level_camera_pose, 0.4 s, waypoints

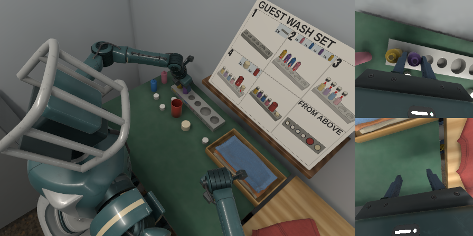R 161 817 261, 13 99 11, 61 0 -79, 64. L 75 874 825, 28 94 21, 61 -1 -79, 36. Base. Camera 939, 3 81 59, 100 -4 0
R540704315513599511561500421064 L519719456528594521561499421036 B500500500

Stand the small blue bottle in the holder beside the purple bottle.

L516709454528594521561499421039
